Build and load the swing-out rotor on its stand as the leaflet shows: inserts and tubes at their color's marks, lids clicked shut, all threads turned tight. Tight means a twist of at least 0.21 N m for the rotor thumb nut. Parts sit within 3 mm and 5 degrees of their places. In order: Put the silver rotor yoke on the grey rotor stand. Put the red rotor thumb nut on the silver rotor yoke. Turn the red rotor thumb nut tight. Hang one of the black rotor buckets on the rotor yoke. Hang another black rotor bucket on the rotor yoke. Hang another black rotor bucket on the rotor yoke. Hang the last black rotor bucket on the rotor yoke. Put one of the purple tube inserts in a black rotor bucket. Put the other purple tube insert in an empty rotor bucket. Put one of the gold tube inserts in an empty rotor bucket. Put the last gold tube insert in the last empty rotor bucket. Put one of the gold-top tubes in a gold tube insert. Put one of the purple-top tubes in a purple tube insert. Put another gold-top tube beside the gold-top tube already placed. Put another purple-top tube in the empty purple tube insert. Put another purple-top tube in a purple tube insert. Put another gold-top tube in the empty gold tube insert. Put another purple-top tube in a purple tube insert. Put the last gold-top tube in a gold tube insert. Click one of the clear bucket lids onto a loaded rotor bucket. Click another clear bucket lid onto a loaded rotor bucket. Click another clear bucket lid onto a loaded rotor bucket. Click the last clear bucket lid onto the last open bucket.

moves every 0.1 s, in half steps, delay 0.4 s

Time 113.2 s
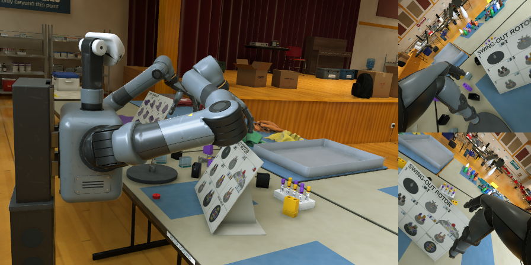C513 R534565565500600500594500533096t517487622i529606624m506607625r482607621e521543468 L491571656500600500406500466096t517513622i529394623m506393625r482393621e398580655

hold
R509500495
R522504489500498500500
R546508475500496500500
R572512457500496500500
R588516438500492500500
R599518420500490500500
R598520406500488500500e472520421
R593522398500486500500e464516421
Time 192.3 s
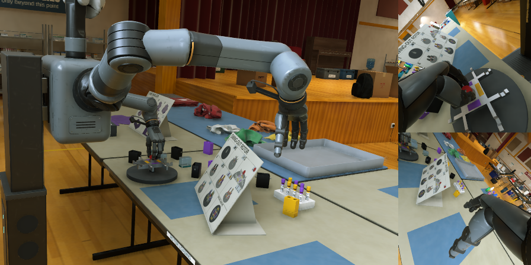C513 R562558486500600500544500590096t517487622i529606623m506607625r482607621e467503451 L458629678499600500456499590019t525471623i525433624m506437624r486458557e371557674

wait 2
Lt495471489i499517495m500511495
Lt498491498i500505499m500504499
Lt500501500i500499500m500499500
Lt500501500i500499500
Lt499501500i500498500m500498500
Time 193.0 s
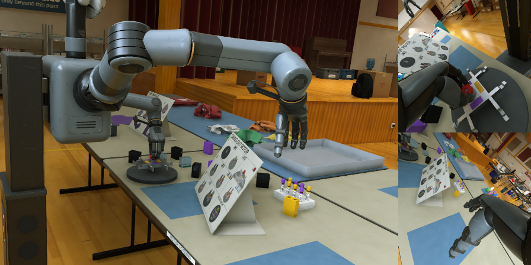C513 R562558486500600500544500590096t517487622i529606623m506607625r482607621e467503451 L458629678498600500461499592020t521471623i525433625m506438624r486458557e373558674

Lt499501500i500498500m500497500
Lt499505499i501494500m500493500r500501502
Lt497510499i501490500m500486500r500501505
Lt496509499i501493500m500489500r500501505
Lt497505500i500497500m500494500r500501506
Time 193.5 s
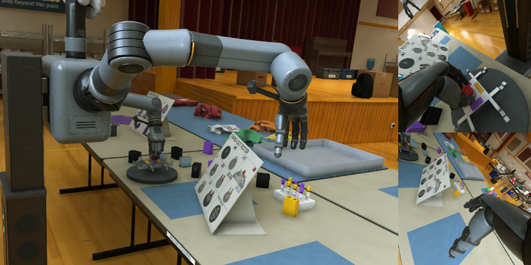C513 R562558485500600500544500590096t517487622i529606623m506607625r482607621e467503451 L458629677498600500463499593027t522476624i526430625m506435624r486458557e373558674

Lt498501500r500501505
Lr500501504
Lt499499500
Lr500500501
L500498500
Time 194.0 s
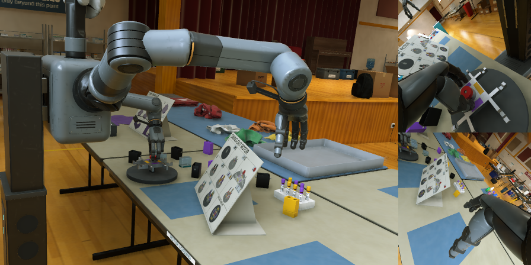C513 R562558485500600500544500590096t517487622i529606623m506607625r482607621e467503451 L457629677498600500463500593047t518485623i526422625m506422624r487460564e373558674

hold
L500494500
L500484500
L505472501500498500500
L524470504500490500500
L546474510500478500500
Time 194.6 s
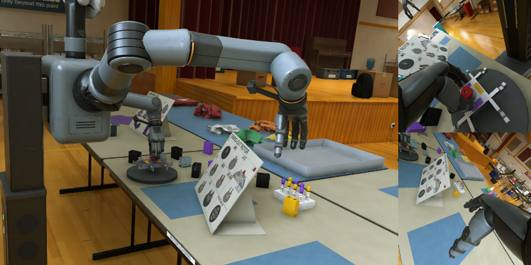C513 R562558485500600500544500590096t517487622i529606623m506607625r482607621e467503451 L457629677498600500463500593046t517484623i526422625m506422624r487460566e373558674

L576486515500460500500e537504503
L601496521502446499500
L610506525502434499500
L611512522502428499500
L610514520503430498500
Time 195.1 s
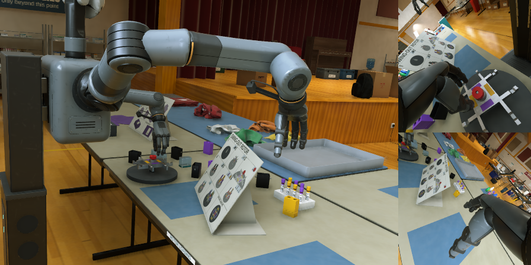C513 R561558485500600500544500590096t517487622i529606623m506607625r482607621e467503451 L467622679498600499448500585046t517484623i526422625m506422624r487460566e377557675

L605516519503436498500
R500500500 L590516518503450498500
L572516515503464498500
L550512510503478498500
L527508507503488498500
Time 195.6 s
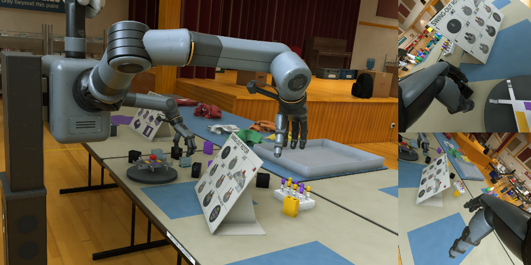C513 R562558485500600500544500590096t517487622i529606623m506607625r482607621e467503451 L494625684498600500410499544046t517484623i526422625m506422624r487460566e389561673

L511506503
L503502501
hold
hold
L500514500
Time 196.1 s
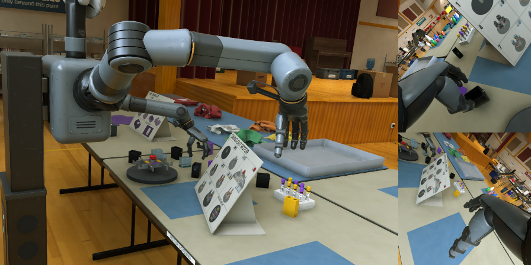C513 R562558485500600500544500590096t517487622i529606623m506607625r482607621e467503451 L509628687499600501402499520046t517484623i526422625m506422624r487460566e402565670

L499530498
L499542498
L498546501
L499538498
L500524500
L500510500
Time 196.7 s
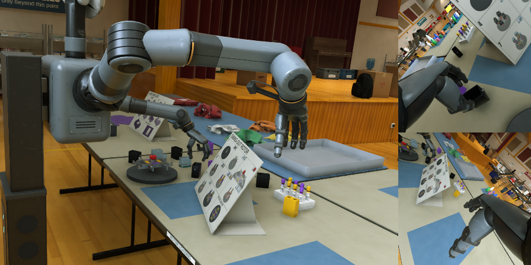C513 R562558485500600500544500590096t517487622i529606623m506607625r482607621e467503451 L509632687500600501402499520046t517484623i526422625m506422624r487460566e403567668

hold
hold
hold
Lt500495500i499506499m500505500
Lt500489500i499512499m500511500
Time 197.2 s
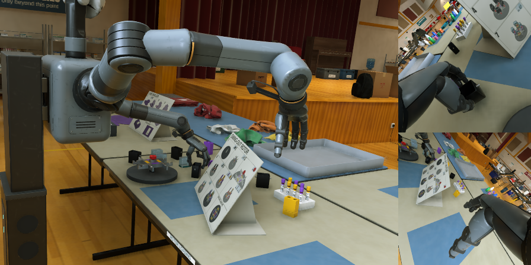C513 R562558485500600500544500590096t517487622i529606623m506607625r482607621e467503451 L509639687499600501402499521046t517484623i526422625m506422624r487460566e405569667

Lt500489500i499512500m500512500
Lt500496500i500503500m500504500
Lt502487497i500504499m500504498r500500499
Lt503470490i499511496m500511494r500500497
Lt505460484i499518494m500517492
Lt504463485i498519494r500500497
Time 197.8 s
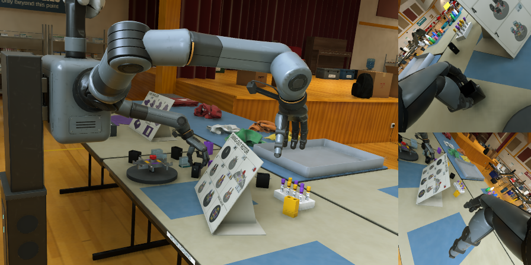C513 R562558485500600500544500590096t517487622i529606623m506607625r482607621e467503451 L509639687499600501402499521032t516479624i526430625m506430625r487460566e405569667

L500492500t505461484i498523493m500521492r500500497e497490507
L500480500t505462484
L489458502500504500500r500500497
L471438501502514499500
L444426503502524499500t506461483r500499497
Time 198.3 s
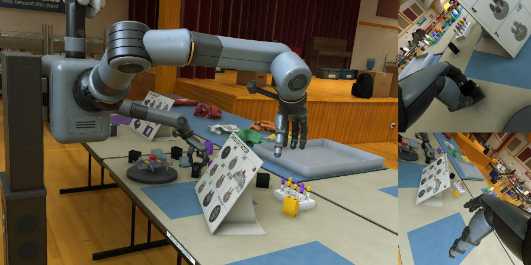C513 R562558485500600500544500590096t517487622i529606623m506607625r482607621e467503451 L509639687499600501402499521029t516475623i526429624m506429624r487460563e404569667

L415424507503534498500
L396432509505544497500
L384442509506550499500r500499499
L381456508503550498500
L379466508503550498500
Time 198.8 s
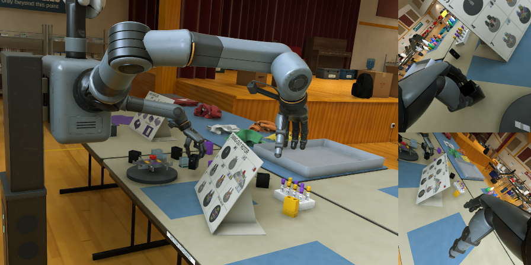C513 R562558485500600500544500590096t517487622i529606623m506607625r482607621e467503451 L503627688500600503405499530029t516476623i526430624m506430624r487460559e396563672

L379480508503548498500e426452498
L384496509501544497500e432456492
L398510510501536497500e448466491
L421524505499524498500
L446528504500516500500
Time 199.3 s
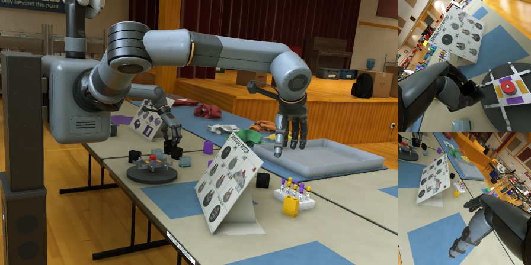C513 R562558486500600500544500590096t517487622i529606623m506607625r482607621e467503451 L470612690506600508429499571029t516476623i526430625m506430624r487458557e368549675

L467524503500510500500
L485514502
hold
hold
hold
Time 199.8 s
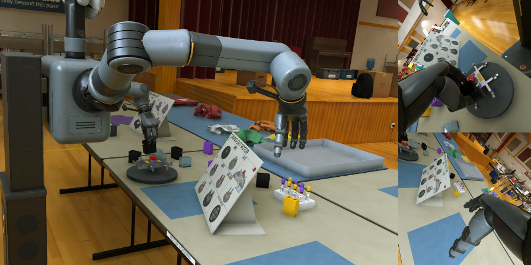C513 R561558486500600500544500590096t517487622i529606623m506607625r482607621e467503451 L448617692510599507449499586029t516476623i526430625m506430624r487458557e359544673

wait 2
L500504500
L500510500
L500512500
L500510500
L497508499
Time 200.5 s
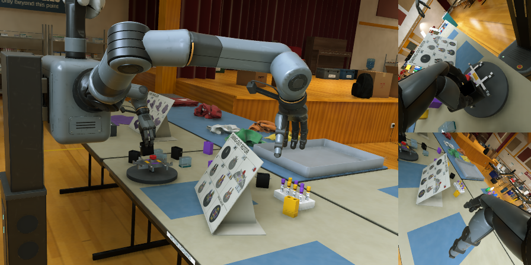C513 R562558485500600500544500590096t517487622i529606623m506607625r482607621e467503451 L447618692510599507450499587029t516476623i526430625m506430624r487458557e359544673

L496506498
L496508498
L497510499
L504514502497498507500
L508516505495498510500
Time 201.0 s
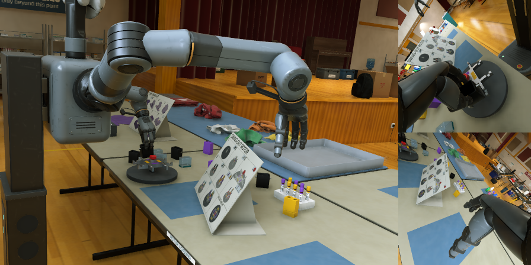C513 R562558486500600500544500590096t517487622i529606623m506607625r482607621e467503451 L447621692510599507450499587029t516476623i526430625m506430624r487458557e359546673

L507510503495500508500
hold
hold
hold
L500498500
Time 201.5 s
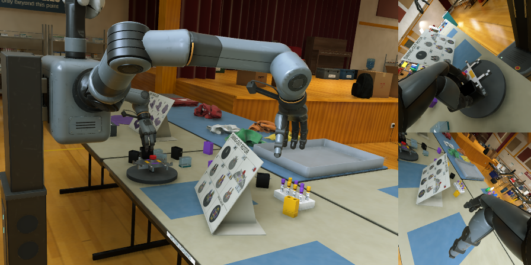C513 R562558486500600500544500590096t517487622i529606623m506607625r482607621e467503451 L447625692505600504449499586029t516476623i526430625m506430624r487458557e362550674

hold
L503500501
L504504502499500505500
L505508501496500509500
L505518501495500508500
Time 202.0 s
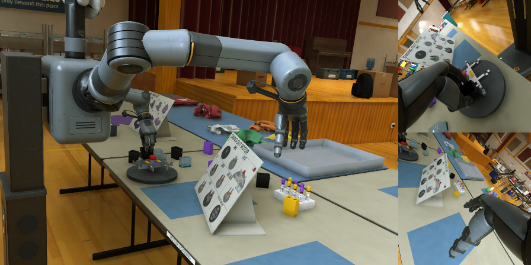C513 R562558485500600500544500590096t517487622i529606623m506607625r482607621e467503451 L447625692505600504449499586029t516476623i526430625m506430624r487458557e362550674

L504528502
L501530502
L500528500501500502500
L499520498
L499510498
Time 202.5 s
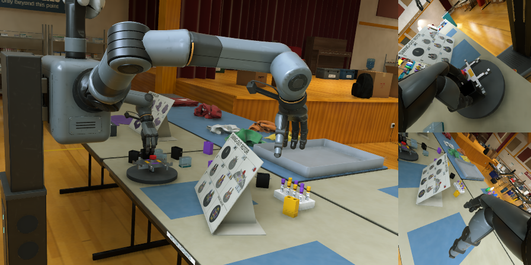C513 R562558485500600500544500590096t517487622i529606623m506607625r482607621e467503451 L448628693500600501449499586029t516476623i526430625m506430624r487458557e366553674

hold
hold
hold
Lt504471490i499516495m500514495r500499499
Lt501491498i500505499m500504499r500500499
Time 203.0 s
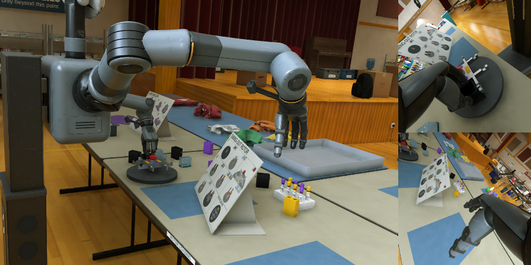C513 R561558485500600500544500590096t517487622i529606623m506607625r482607621e467503451 L448633693499600501450499586029t516476623i526430624m506430624r487458557e368556674

Lt500501500i500499500m500499500r500501500
Lt500501500i500498500m500498500r500501501
Li500498500m500498500
Lt500501500i500497500m500498500
Lt500506500i501494500m500494500r500500502
Lt501508500i501494500m500493500r500501505
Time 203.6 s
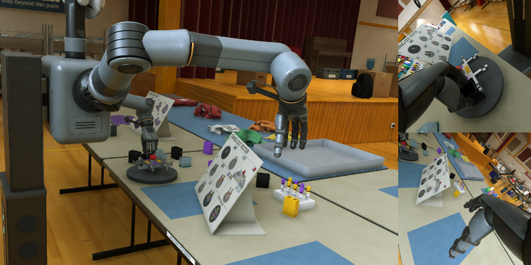C513 R562558485500600500544500590096t517487622i529606623m506607625r482607621e467503451 L448633693499600501450499586033t516479623i526429624m506429624r487458557e368556674

Lt501505500i500497500m500496500r500501505
Lt501501500i500497500m500496500r500501506
Lm500497501
Lt500499500i500497500m500496501r500500503
Lt500499500i500497501r500500502
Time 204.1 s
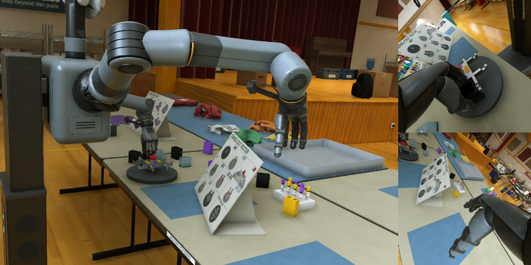C513 R562558486500600500544500590096t517487622i529606623m506607625r482607621e467503451 L448633693499600501450498586045t517486623i526424624m506424624r487459562e368556674

L502500499i500497501
L502496499i500497501m500496501
L501486497i500496500
L500474500500496500500m500497501
L495464508500482500500i500499500m500501500
L489462516500464500500i500502500m500503500
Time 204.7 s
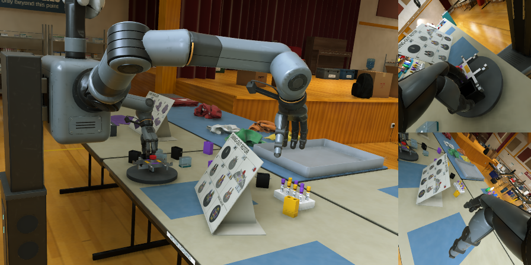C513 R561558486500600500544500590096t517487622i529606623m506607625r482607621e467503451 L448633693499600501449498586045t517484623i526423625m506422624r487460567e368556674

L480472528500442500500i500503500m500503499e450446495
L474486534499428498500e448440491
L473494537499422498500e453436488
L477498535500420500500
L477500532500420500500
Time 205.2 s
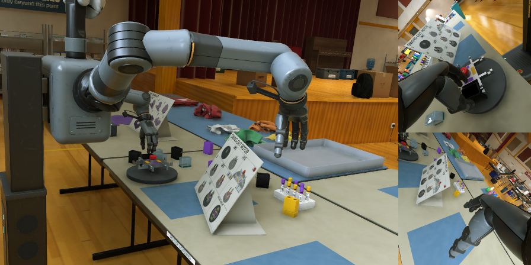C513 R562558485500600500544500590096t517487622i529606623m506607625r482607621e467503451 L446625696499600501428498570046t517484623i526421625m506422625r487460567e360547673

L478502530502424499500
L482502525502438499500
L488502519500452500500
L490502518500458500500
L489502516502458499500
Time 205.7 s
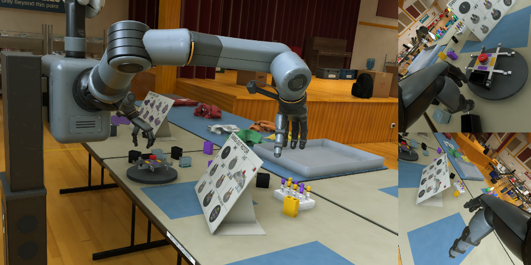C513 R562558485500600500544500590096t517487622i529606623m506607625r482607621e467503451 L440624705499600500401499510045t517484623i526422625m506422624r487460567e352533671

L489504516502456499500e480510491
L488506514499454498500e469532488
L485504521500452500500e469546488
L483504526502444499500e468554486
L480506533502436499500
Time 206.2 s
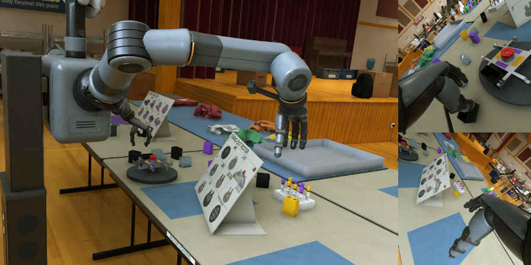C513 R562558486500600500544500590096t517487622i529606623m506607625r482607621e467503451 L437625710499600501408499462045t517484623i526422625m506422624r487460567e349525668

L479508531500442500500
L481510527500452500500
L487508522501466502500
L490506515501478502500
L495504508500490500500
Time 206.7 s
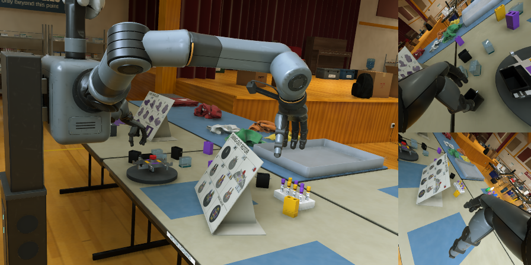C513 R562558485500600500544500590096t517487622i529606623m506607625r482607621e467504451 L432626717500600500439500421045t517484623i526422625m506422624r487460567e342539665

hold
hold
L501514497
L502530496
L502542499
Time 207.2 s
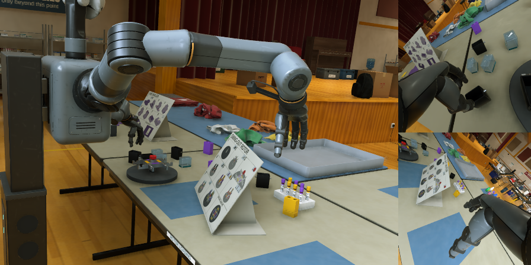C513 R562558485500600500544500590096t517487622i529606623m506607625r482607621e467504451 L429628721500600500455500411045t517484623i526422625m506422624r487460567e341544665

L500546500
L502536499
L502524499502500499500
hold
L499502498
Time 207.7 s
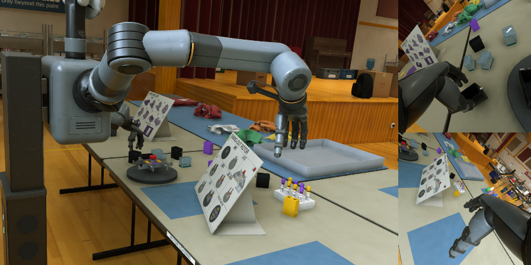C513 R562558485500600500544500590096t517487622i529606623m506607625r482607621e467504451 L429636720499600500454500411045t517484623i526422625m506422624r487460567e342552664

hold
L500500500
Lt500498500i500504500m500502500
Lt500492500i499509500m500508500
Lt500489500i499513500m500512500
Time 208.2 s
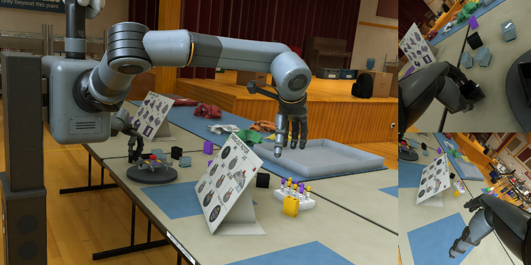C513 R562558485500600500544500590096t517487622i529606623m506607625r482607621e467504451 L430639720500600501454500411045t517484623i526422625m506422624r487460567e343555663

Lt500489500i499506500m500511500
Lt500495499i500503499m500501499
Lt502478493i499510496m500506496r500500497
Lt504464486i499518494m500514493
Lt505462484i498520493m500517493r500500497
L500496500t505461484i498524492m500520492r500500497
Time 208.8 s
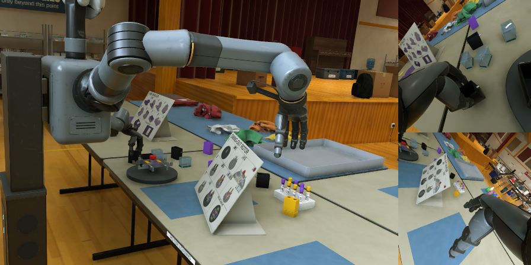C513 R562558485500600500544500590096t517487622i529606623m506607625r482607621e467504451 L430639720500600501454501411032t517479624i526430626m506430625r487460567e343555663

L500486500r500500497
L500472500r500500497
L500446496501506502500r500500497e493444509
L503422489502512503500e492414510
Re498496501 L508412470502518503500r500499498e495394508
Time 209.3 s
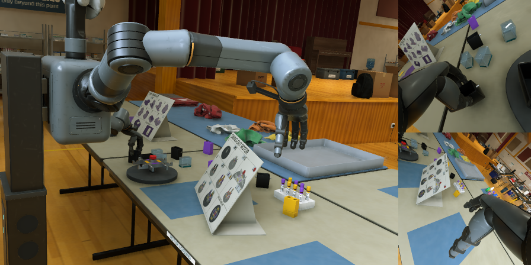C513 R562558486500600500544500590096t517487622i529606623m506607625r482607621e467504451 L430638720500600501454500411029t516476623i526430625m506430624r487460562e342555663

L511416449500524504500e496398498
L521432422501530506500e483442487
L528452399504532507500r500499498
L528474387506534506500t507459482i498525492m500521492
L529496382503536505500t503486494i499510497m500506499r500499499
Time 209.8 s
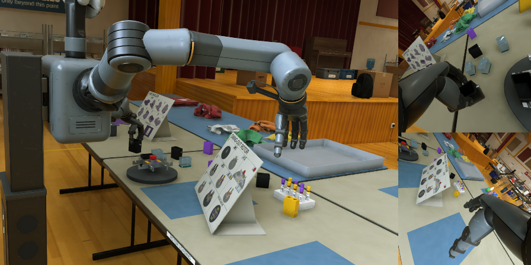C513 R562558486500600500544500590096t517487622i529606623m506607625r482607621e467503451 L431621716498600502445501416029t516476623i526431625m506430624r487459558e341538665

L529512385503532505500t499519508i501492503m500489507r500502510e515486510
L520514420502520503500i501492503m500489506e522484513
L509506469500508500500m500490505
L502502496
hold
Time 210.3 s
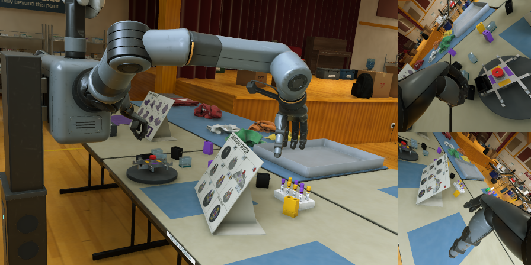C513 R561558485500600500544500590096t517487622i529606623m506607625r482607621e467503451 L439613684494599508420500440000t518453618i524443622m506446620r487459559e338530663

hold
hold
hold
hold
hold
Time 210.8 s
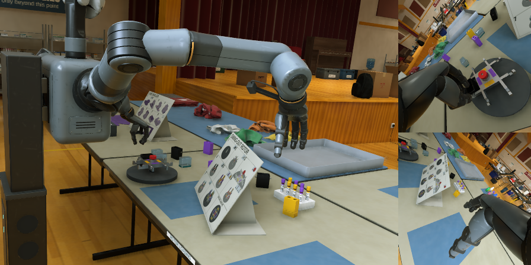C513 R561558485500600500544500590096t517487622i529606623m506607625r482607621e467503451 L440614680494599509418500442018t517470623i525436624m506436625r487460567e339529663

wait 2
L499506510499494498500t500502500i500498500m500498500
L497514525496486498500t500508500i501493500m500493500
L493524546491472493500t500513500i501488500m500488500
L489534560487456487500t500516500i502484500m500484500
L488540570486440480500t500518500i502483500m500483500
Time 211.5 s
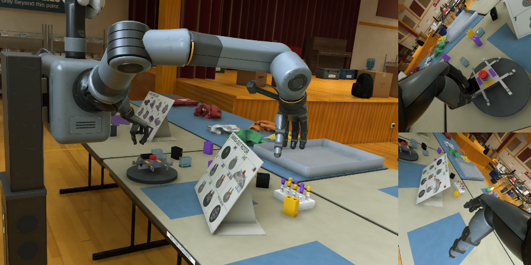C513 R562558485500600500544500590096t517487622i529606623m506607625r482607621e467503451 L440614680494599509418500442018t517470623i525436624m506436625r487460567e339529663

L486544574487430478500t500515500i501485500m500485500e492592486
L485544572488428477500t500510500
L486540567493434476500
L487536559496446481500
L489532551499460487500
